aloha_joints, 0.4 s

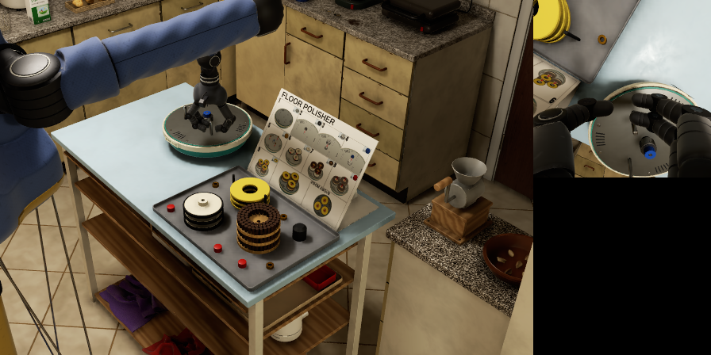R joints 99 31 -123 96 -61 5 53, 795 -195 139, 0 1 -100, -18 98 1, 24, tips 0 -24 158, 15 23 160, -15 23 160. Torso joints 893. Base. Camera -885 -1337 1393, 71 40 -58, 49 -87 1
[1.737, 0.547, -2.144, 1.674, -1.067, 0.085, 0.929, 0.16, 0.000, -0.024, 0.158, 0.015, 0.023, 0.160, -0.015, 0.023, 0.160, 0.893, 0.000, 0.000, 0.000]

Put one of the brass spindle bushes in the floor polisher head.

[1.759, 0.580, -2.205, 1.738, -1.017, 0.068, 0.640, 0.16, 0.000, -0.025, 0.158, 0.015, 0.023, 0.160, -0.015, 0.023, 0.160, 0.892, 0.000, 0.000, 0.000]
